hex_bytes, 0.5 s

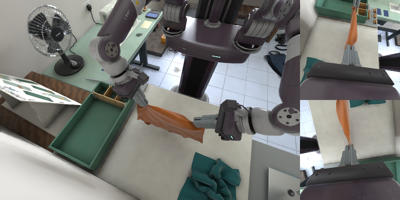R -44 453 283, 39 91 -18, -41 -1 -91, 2. L 141 450 201, -68 68 29, 40 1 92, 3. Base. Camera 657, -3 84 54, 100 4 0

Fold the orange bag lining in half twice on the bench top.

784703906800800800FFF7279078C6800800800F02800800800
